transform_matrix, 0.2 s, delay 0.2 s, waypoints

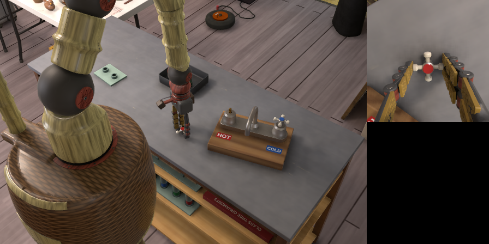R 478 -13 25, 0 0 -100, 51 86 0, 54. Base. Camera -399 -636 1178, 57 40 -72, 54 -84 -4
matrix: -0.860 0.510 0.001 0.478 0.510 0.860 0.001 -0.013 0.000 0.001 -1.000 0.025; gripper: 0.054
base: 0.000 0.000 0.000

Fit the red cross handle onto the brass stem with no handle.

matrix: -0.922 0.386 0.001 0.489 0.386 0.922 -0.001 -0.029 -0.001 -0.001 -1.000 0.085; gripper: 0.044
